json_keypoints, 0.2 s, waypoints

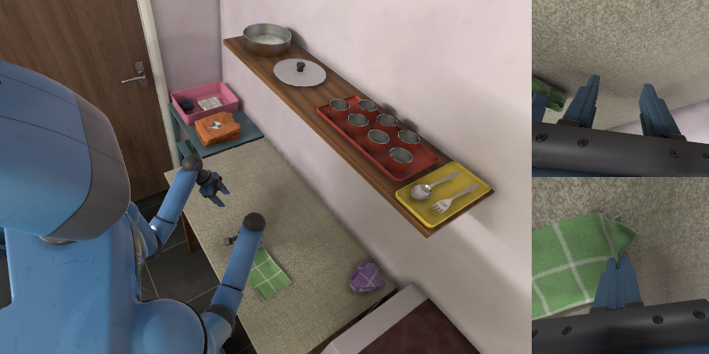R 446 125 57, 0 14 -99, -1 99 14, 3. L 452 341 129, 41 -23 -88, 73 67 16, 50. Base. Camera 122 -367 1147, 40 53 -75, 84 -54 7
{"right": {"points": [445.9, 107.4, 176.0, 445.9, 113.3, 55.6, 445.7, 136.0, 58.9]}, "left": {"points": [403.6, 368.9, 235.0, 477.9, 364.2, 134.5, 426.8, 317.2, 123.5]}, "base": [0.0, 0.0, 0.000]}

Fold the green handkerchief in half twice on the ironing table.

{"right": {"points": [446.4, 80.0, 183.8, 446.7, 97.2, 64.5, 446.5, 117.7, 69.4]}, "left": {"points": [403.7, 368.5, 235.2, 477.9, 364.0, 134.7, 426.8, 316.9, 123.7]}, "base": [-0.1, 0.0, 0.000]}
